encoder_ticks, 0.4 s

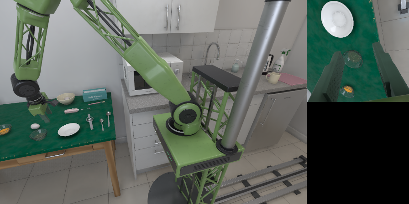R joints 14 37 116 -40 29 23, 738 -245 1022, -1 -31 -95, 2 95 -31, 45. Torso joints 738. Base. Camera 386 563 1519, -25 -83 -50, -96 28 1
2206,2469,3370,1594,2374,2312,45,738,0,0,2048

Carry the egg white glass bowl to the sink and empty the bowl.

2212,2566,3278,1492,2385,2389,36,737,0,0,2048
